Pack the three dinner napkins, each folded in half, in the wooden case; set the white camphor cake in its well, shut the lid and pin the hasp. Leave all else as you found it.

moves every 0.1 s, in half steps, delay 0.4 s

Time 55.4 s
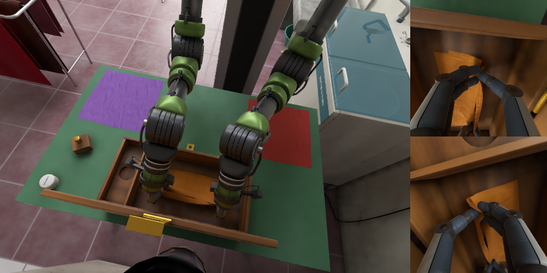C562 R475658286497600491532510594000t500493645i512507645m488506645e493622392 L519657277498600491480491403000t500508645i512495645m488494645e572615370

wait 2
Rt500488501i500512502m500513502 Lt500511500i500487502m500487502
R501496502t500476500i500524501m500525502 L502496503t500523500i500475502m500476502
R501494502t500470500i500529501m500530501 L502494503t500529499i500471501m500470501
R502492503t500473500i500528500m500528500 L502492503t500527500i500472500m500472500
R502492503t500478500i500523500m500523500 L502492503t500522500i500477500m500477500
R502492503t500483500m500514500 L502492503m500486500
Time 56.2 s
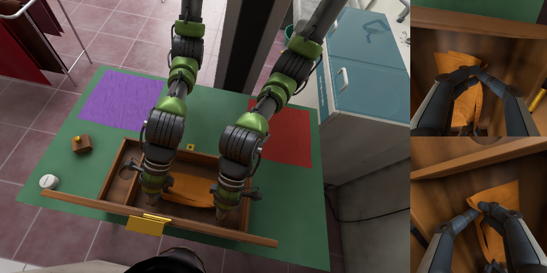C562 R475657285497599490532511594000t500491645i512508645m488507645e493622392 L519657276498599490480490403000t500510645i512493645m488492645e572615370

R501490502t500487499i500507500 L501490502t500508500
R501486502t500491499 L501488502t500505500
R501474502t500493499 L500476504t500502500i500499500
R501458506 L502460508
R502440515500502500500t500497500 L506440517
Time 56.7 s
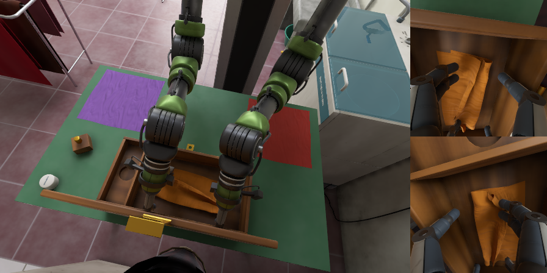C562 R475656286497599490532511594077t500452646i512547647m488546647e493622392 L519656277498599490480489403077t500547645i512454647m488454647e572615370

R506426529t500499500 L510426529t500499500
R516422551t500504500 L521422550
R532426572t500506501 L537426569
R558444593502496499500 L564444590
R584462606503492501500t500503500 L589464605
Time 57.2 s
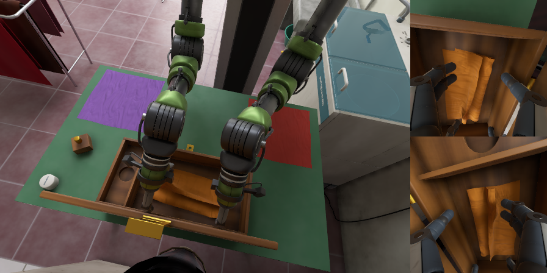C562 R475649287497599490533511594086t500445645i512548647m488547647e493622392 L519649278498599490480489403081t500550645i512452647m488452647e572616370

R609482616503488501500t500501500 L611484615504500500500
R624494621503486501500 L626496620
R631502622503486498500 L632504619
R634508618503486498500 L636510617503496498500
R639518610506490499500 L640518609506488499500
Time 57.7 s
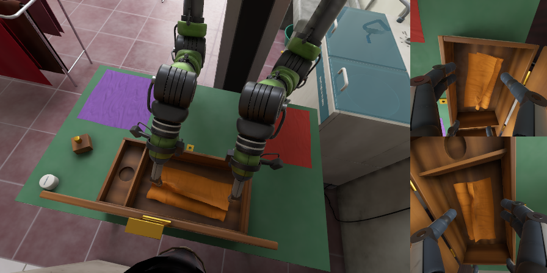C562 R483637301497599490532511594080t500450646i512548647m488547647e496626399 L528637292498599489480489403080t500550645i512452647m488452647e577622378

R643526603508492498500 L644526600508480498500
R649534593508496498500 L651534591509474499500
R651540589510498497500 L652540586511470498500
R651542584510500497500 L653544583511468498500
R647542582510502497500 L649542581510468497500
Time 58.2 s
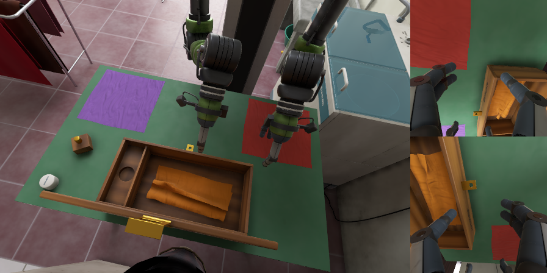C562 R512638328498600491522509597080t500451646i512548647m488547647e504634420 L558638318498600491483491402080t500549645i512452647m488452647e598635403

R633538574508502498500 L635538573508470498500
R612532561506500499500 L613532563506474499500
R571520541 L571522541
L534512522503492498500
hold
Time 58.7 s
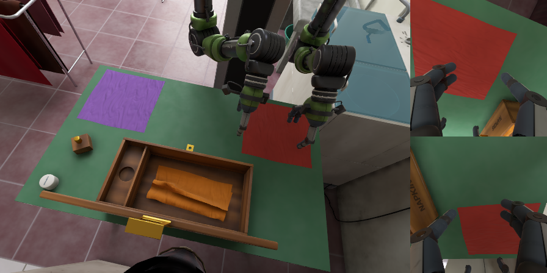C562 R544646345499600497522503598080t500451646i512548647m488547647e509635427 L589646335499600498504498400080t500549645i512452647m488452647e609637427

hold
hold
R499498503
hold
R500498504
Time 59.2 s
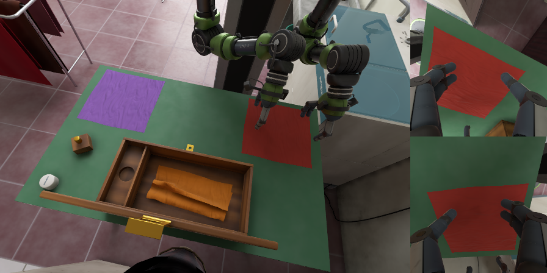C562 R556650352499600499522501598080t500451646i512548647m488547647e511635428 L601650342499600500513500401080t500549645i512452647m488452647e609636434

hold
hold
hold
R498518501 L501518502
R498538501502502499500 L500536500500498500500
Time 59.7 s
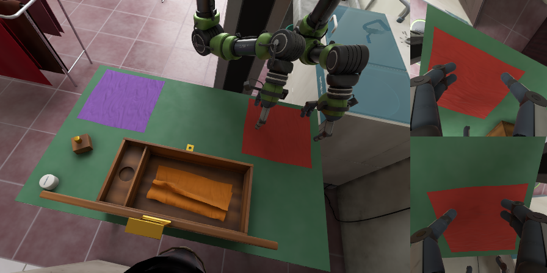C562 R556650352500600499521501598080t500451646i512548647m488547647e511635428 L601650342500600500514500401080t500549645i512452647m488452647e609636434

R498554501 L500554500
R498558501 L498558501
R498550501 L498552501500498500500
R498542501 L498540501
R499528503 L497526502
R499518503 L495516503
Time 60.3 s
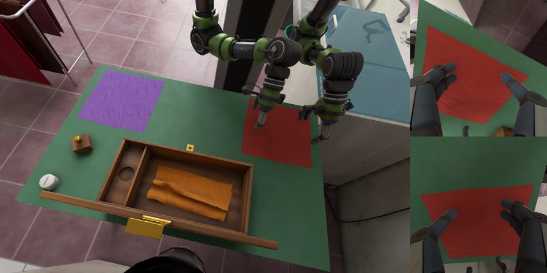C562 R556657352500600500522500597080t500451646i512548647m488547647e509636430 L601657342500600501514501401080t500549645i512452647m488452647e609635437

L490508503500504500500
L489502504500506500500
L485500507500506500500
Ri500501500m500501500 L485500507500506500500
L489500504t500499500
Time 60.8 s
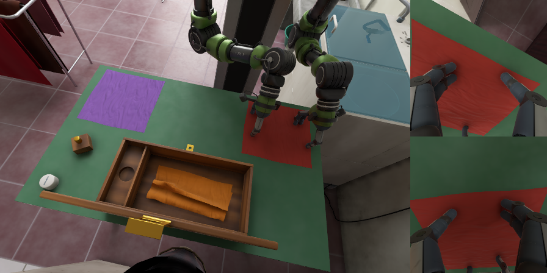C562 R556663352500600500522500597080t500451646i512547647m488547647e508636432 L600663342500600501515501401080t500549645i512452647m488452647e610635440

Lm500499500
Ri500501500
hold
hold
Rt500508500i500492500m500492500 Lt500491500i500508500m500508500
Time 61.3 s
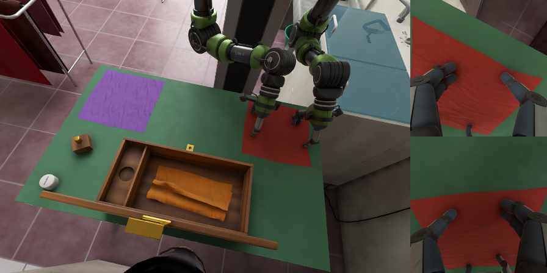C562 R556663352500600500522500597080t500451646i512548646m488547647e508636432 L598663342500600501511501401080t500549645i512452647m488453647e610635440

Rt500512500i500488500m500488500 Lt500488500i500512500m500512500
Rt500512500 Lt500493500i500507500m500506500
Rt500504500i500497500m500497500 Lt500493500i500505500m500505500
Rt500510498i500492499m500493499 Lt500487498i500509499m500509499
Rt500516497i500487498m500488498 Lt500482497i500513498m500513498
Rt500516497i500485498m500487498 Lt500483497i500513498m500513498
Rt500513498i500486499m500487499 Lt500489499i500511499m500511499
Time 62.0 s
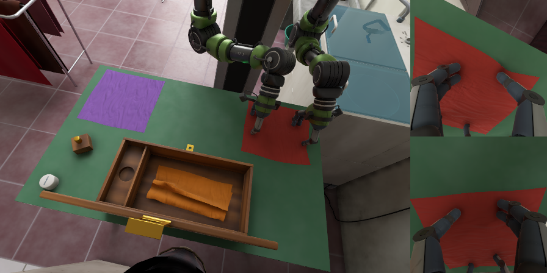C562 R556663352500600500522500597064t500459646i512540646m488539647e508636432 L598663342500600501511501401065t500542645i512460647m488460647e610635440

Rt500491502i500504501m500505501 Lt500510502i500495501m500495501
Ri500509502m500509502 Lt500514503i500491502m500491502
Ri500511502m500511502 Lt500515502
Rt500493501i500509501m500509501 Lm500494501
R499498503t500496501i500508501m500507501 Li500496500m500496500
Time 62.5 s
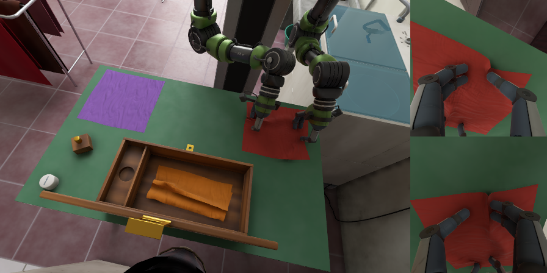C562 R556663352500600500522499597036t500475643i512527645m488528645e508636432 L598663342500600501511501401033t500524643i512473645m488474645e610635440

R499500503t500497501i500507501m500506501 Lt500500501i500496500m500496500
L499498503t500498500i500496500m500496500
Rt500498500
Li500500501m500500501
Ri500502501m500502500 Lt500501500i500499500m500499500
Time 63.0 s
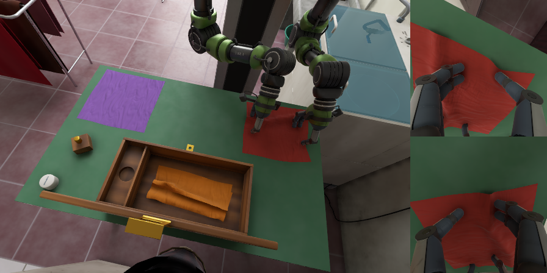C562 R555663352500600500522500597058t500463646i512538647m488538647e508636432 L598663342500600501511501401056t500539646i512465646m488465646e610635440

Rm500501500 L498496501t500510500i500491500m500491500
Rt500501500i500501500 L499490503t500511500i500489500m500488500
R499500503500500500500m500498500 L500488504i500492500m500491500
Rt500502500i500501500m500497500 L500488512m500496500
Ri500500501 L500492519
Ri500499500m500497499 L501494525
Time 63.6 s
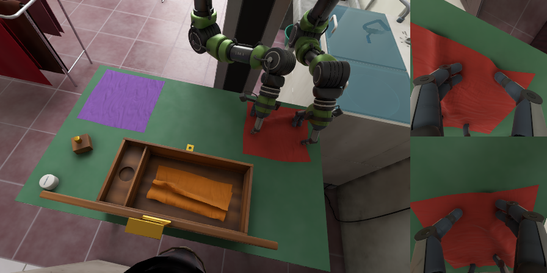C562 R555663352500600500522500597060t500461646i512538647m488539647e508636432 L598663342500600501511501401066t500542646i512459647m488459647e610635440

R499500503502500499500t500502500 L501496525
Ri500499500m500499500 L501498525497500499500
Rt500501500i500499500 L500500519
hold
Ri500499500 L500500507500500500500
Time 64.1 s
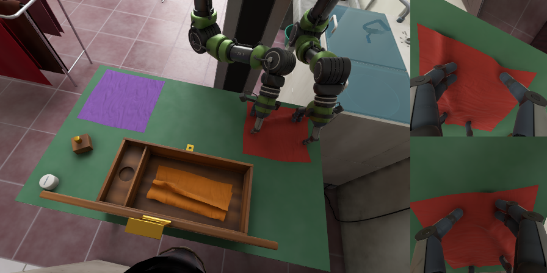C562 R555663352500600501522499597057t500463646i512537647m488536647e508636432 L598661344500600501511501401077t500548645i512453647m488453647e611634441

L499498503
hold
hold
hold
Rt500502500
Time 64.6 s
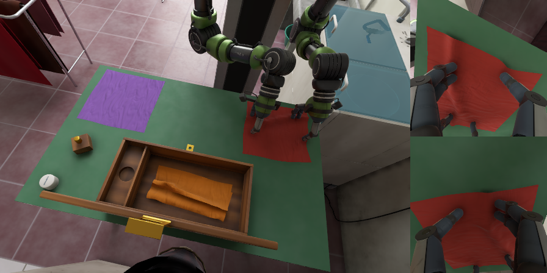C562 R555663352501600501522499597056t500463646i512536647m488535647e508636431 L598661348500600500511500401077t500548645i512453647m488453647e612633446

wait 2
L498506501
R499502503t500502500 L498512501
Rt500502499 L499514503
L499512503
hold
R501502502502500499500
R500502500
L499504503500500500500
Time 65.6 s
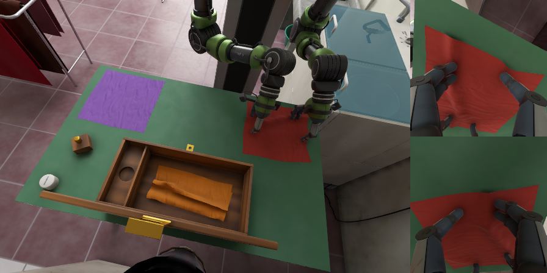C562 R555663352501600501522499597055t500463645i512536647m488535647e508636432 L598663348500600500511500401077t500548645i512453647m488453647e612633446

Li500499500
Rt500500501i500499500
Rt500501501i500498499m500498500 Lt500498500i500501500m500502500
L498502501500500500500t500490500i500510500m500510500
Rt500508499i500493499m500493499 Lt500488500i500512500m500512500
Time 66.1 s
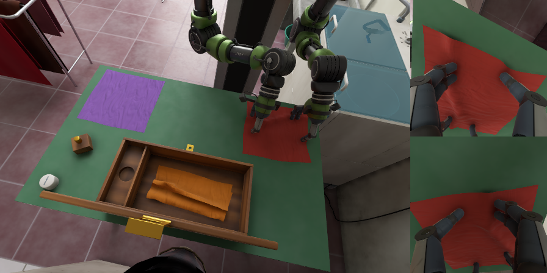C562 R555663352501600502522498597054t500465645i512536647m488535647e508636431 L598663348500600501511501401077t500548645i512454647m488453647e612633446

Rt500514497i500490499m500489498 Lt500488500i500512500m500512500
Rt500501500i500500501m500499500 Lt500496500i500503500m500503500
Rt500502500i500499500m500498500 Lt500489499i500507499m500508499
Rt500504500i500495500m500495500 Lt500483497i500512498m500512498
Rt500506499 Lt500483497i500512498m500513498
Rt500503500i500496500m500496500 Lt500486497i500511498m500512498
Lt500494500i500507500m500508500
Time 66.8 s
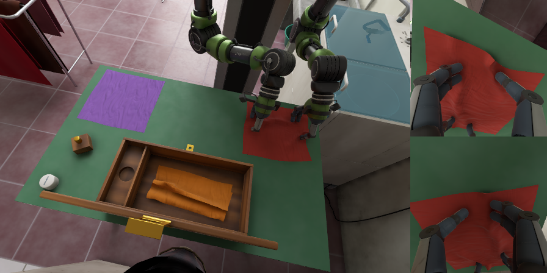C562 R556663352501600502522498597039t500472644i512529646m488528646e508636431 L598663348500600500511500401059t500540646i512463647m488462647e612633446

L501500502t500499501i500503501
Rt500499501 Lm500502501
Ri500499500 Lt500501501
Lt500501501
hold
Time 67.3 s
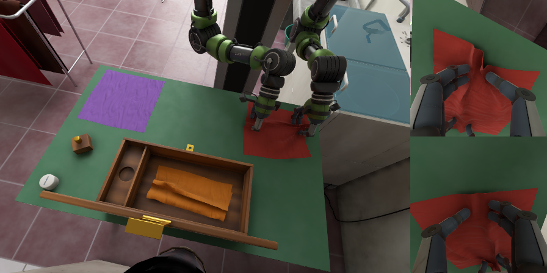C562 R556663352501600502522498597032t500476644i512526646m488524646e508636431 L598664348500600501511501401026t500521643i512478645m488477645e612633446

Li500501501
Ri500499500
hold
L500502500
R498502501 Lt500501501m500500501
R498504501
hold
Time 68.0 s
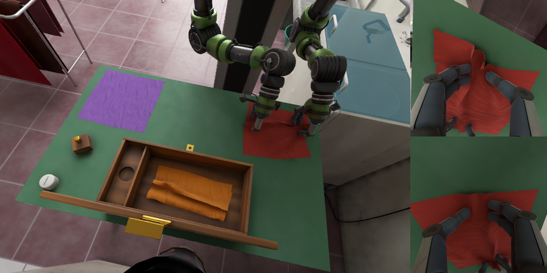C562 R556663352501600502522498597031t500476645i512525646m488523646e508636431 L598663348500600501511501401026t500522644i512479646m488478646e612633446

hold
Lt500500501i500501500m500501500
Rt500504499i500496499m500496499 Lt500495499i500504499m500505499
Rt500509497i500492498m500492498 Lt500490497i500509498m500509498
Rt500513496i500489497m500489497 Lt500486495i500512497m500512497
Rt500512497i500491498m500491498 Li500511497m500511497
Rt500508498i500491498m500493498
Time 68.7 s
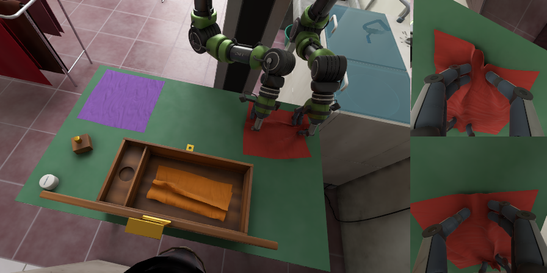C562 R556663352501600502522498597031t500476644i512524646m488523646e508636431 L598663348500600501511501401025t500521645i512479646m488478646e612633446

Rt500506499i500493499m500494499 Lt500499501i500503500m500502500
Lt500503502i500500501m500499501
Rt500500501i500498501m500499501 Lt500504503i500499502m500498502
Rt500497503i500501502m500501502
Rt500496503i500502502m500502502 Lt500503501i500498501m500498501
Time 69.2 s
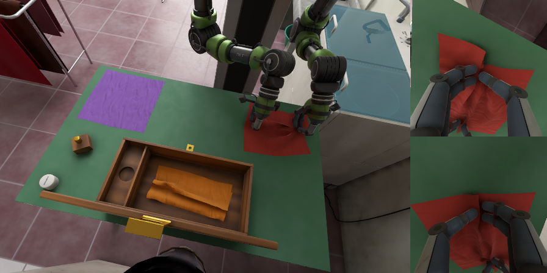C562 R555664352501600502522498597003t500491640i512512643m488511643e508636431 L598664348500600501511501401002t500509641i512489644m488490644e612633446

Rt500496503i500503502m500502502 Lt500502501
Lm500499501
Ri500502501 Li500499501
Rt500498501i500501501m500500501
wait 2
R501498502t500495501i500504501m500504501 Lt500501501
R501492502t500488502i500511501m500511501 Lm500498501
R501490502498500501500t500482502i500517501m500517501
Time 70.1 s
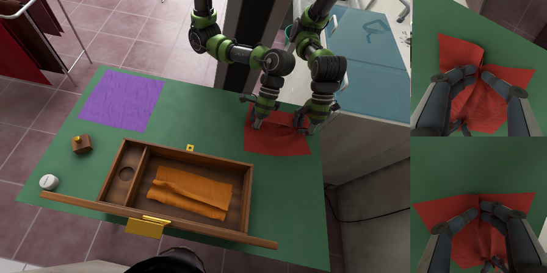C562 R555663352501600502522498597004t500490643i512511645m488510646e508636431 L598663348500600501511501401009t500514644i512488646m488488646e612633446

R501490502t500485501i500515501m500515500
R502494503m500510500
R502498503498500501500t500496500i500504500
R502504503m500504500
R499508503
R499510503m500503501
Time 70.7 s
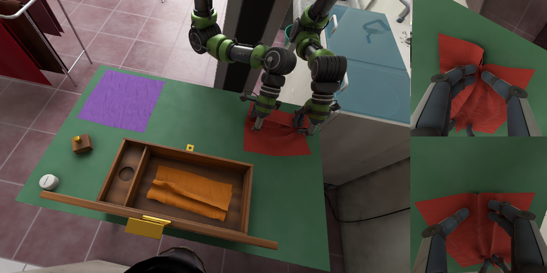C562 R556662352501600501522499597036t500472645i512526646m488525646e508636431 L598663348500600501511501401009t500513645i512487646m488487646e612633446

R499512503m500504501
hold
Rm500501500
Rm500499500
hold
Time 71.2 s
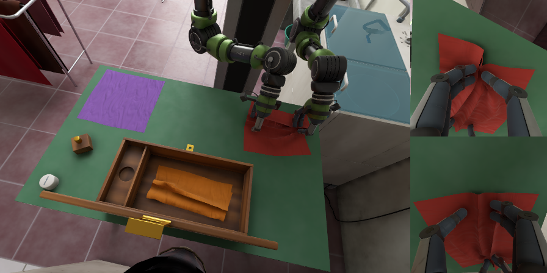C562 R556663352500600501522499597042t500470645i512529646m488529647e508636432 L598663348500600501511500401009t500514645i512487646m488487646e612633446

hold
Rt500506500i500494500m500494500
Rt500502500i500499500m500498500
Rt500508498i500494499m500494499
Rt500515496i500490498m500490498
Rt500516495i500489497m500489497
Rt500512497i500489498m500489498
Rt500508498i500491498m500491498
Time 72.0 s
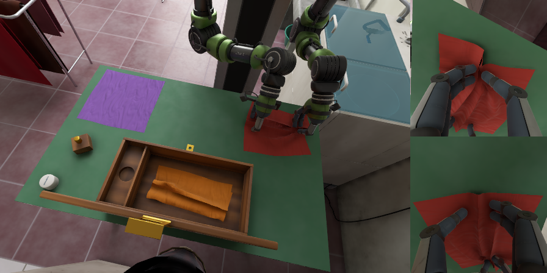C562 R556663352500600500522500597039t500471645i512527646m488527647e508636432 L598663348500600500511500401009t500514645i512487646m488487646e612633446

Rt500492504i500503502m500504502
Rt500496503i500501501m500501501
Rt500503500i500497500m500497500
Rt500510497i500493498m500492498
hold
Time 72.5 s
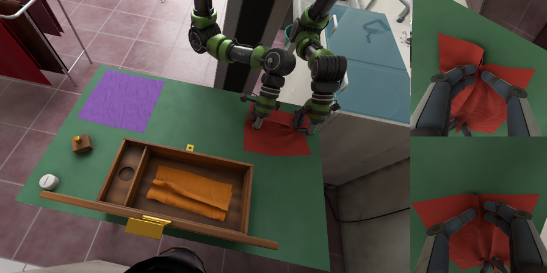C562 R556664352500600501522499597010t500488641i512516644m488515644e508636432 L598663348500600500511500401009t500514645i512487646m488487646e612633446

Rt500504499i500495499m500496499
Rt500498502i500500501m500500501
Rt500496503i500502502m500502502
Rt500495503i500503502m500503502
hold
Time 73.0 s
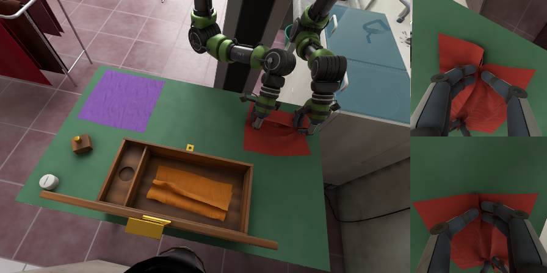C562 R556664352500600501522499597000t500493641i512511643m488510643e508636432 L598663348500600500511500401009t500514645i512487646m488487646e612633446

R500502500i500502502
Rt500496502
Ri500503502m500502502
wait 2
Ri500502501
Rt500505500i500493499m500493499
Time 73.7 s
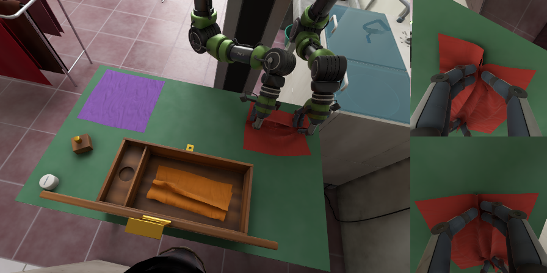C562 R556663352500600501522499597005t500489644i512512645m488512645e508636432 L598663348500600500511500401009t500514645i512487646m488487646e612633446

hold
Ri500493499
R499506503500500500500
Rm500498499
hold
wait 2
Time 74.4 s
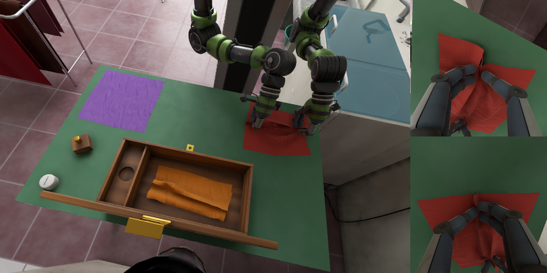C562 R556663351500600500522500597000t500491645i512505645m488506645e508636431 L598663348500600500511500401009t500513645i512487646m488487646e612633446

hold
hold
Lt500492500i500507499m500507499
Lt500493500
Li500508498m500508498
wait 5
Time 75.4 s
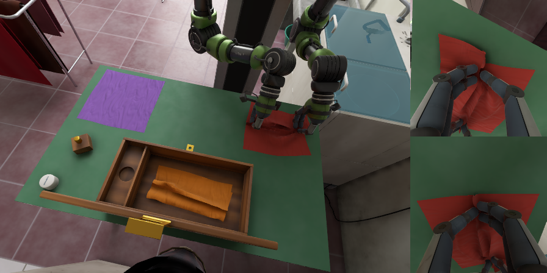C562 R556663351500600500522500597000t500491645i512505645m488506645e508636432 L598663348500600500511500401002t500511646i512492646m488493645e612633446

hold
R500502504 L499502503
R500496504 L499496503
R500486504 L500486500
R499474505500498500500 L501474497
R498460504500494500500 L503460493
R498450504500492500500 L505450490
R497448502500492500500 L505448490
R497454502498494501500 L504452488
R497468502 L503468493
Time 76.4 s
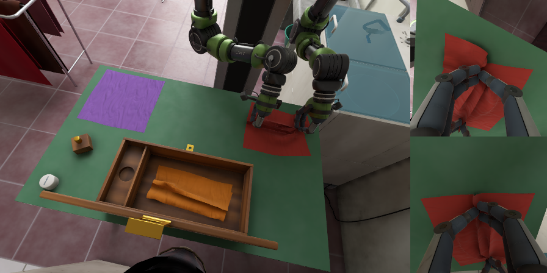C562 R556660352500600500521500598000t500492645i512505645m488506645e508636431 L598660347500600501511500401000t500508645i512495645m488494645e611634444

Ri500499499
R499494503 L501494502498500501500t500499500
hold
hold
L498500501
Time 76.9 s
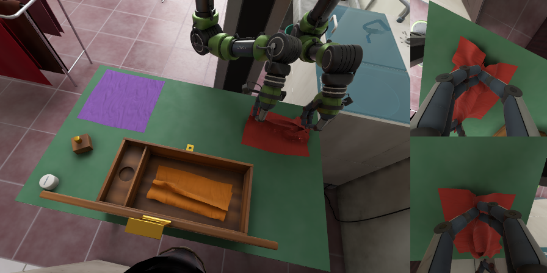C562 R555652352500600500517500599000t500492645i512506645m488506645e510635429 L599652345500600501511501401000t500507645i512495644m488495644e610635438

L497500499502500499500t500508500i500491502m500491502
R499502503 L497502495504498500500t500517500i500482502m500483502
R499504503 L496502489507498500500t500524500i500475502m500476502
R499506503 L495504484510496501500t500520500i500479501m500479501
L493506481513496502500
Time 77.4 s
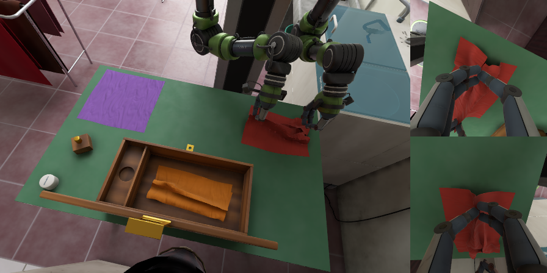C562 R555652352500600500517500599000t500492645i512506645m488506645e510635429 L599651345500600500511500401000t500508645i512494645m488494645e610635438

R501506502 L495506480513496502500
R499506503 L495506480513496502500t500502500
R499506503 L494504483513496502500
R499506503 L494504483513496502500
L493504481513498502500
